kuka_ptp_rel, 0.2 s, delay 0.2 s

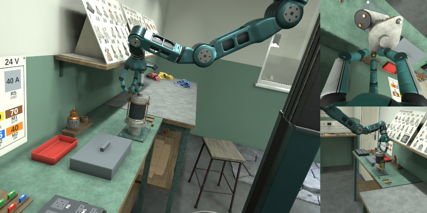R joints -19 48 55 -41 -105 -87, 613 113 217, 7 1 -100, -13 99 0, 24, tips 0 -21 152, 17 10 152, -18 10 152. Torso joints 813. Base. Camera 273 985 462, 21 -93 -31, -95 -27 18

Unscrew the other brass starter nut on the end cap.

PTP_REL {A1 0.93, A2 6.01, A3 -13.47, A4 5.80, A5 0.07, A6 14.59}
GRIP(24.5)
